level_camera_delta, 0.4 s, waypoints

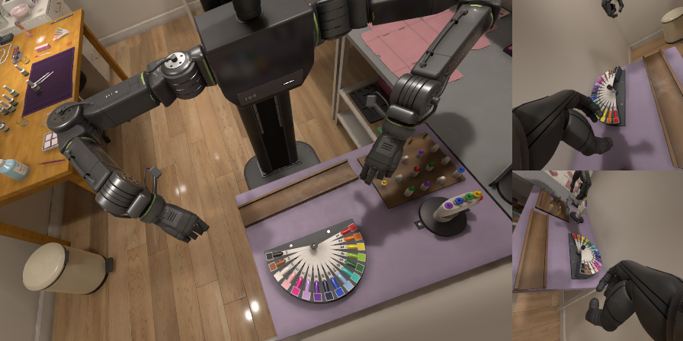R -275 598 190, 0 100 0, 92 0 -39, 6, tips 15 26 91, 15 53 92, 5 37 62, -8 34 56, -18 33 50. L 164 615 310, 0 100 -1, 58 1 82, 34, tips 13 -16 104, 20 -63 105, 5 -62 105, -8 -34 55, -18 -33 50. Base. Camera 809, -18 86 48, 98 20 0

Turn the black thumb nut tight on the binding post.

R500500500500500500500t500500500i500500500m500500499r500500499l500500500 L539484536501489499499t501500500i500500500l500500500 B500500500
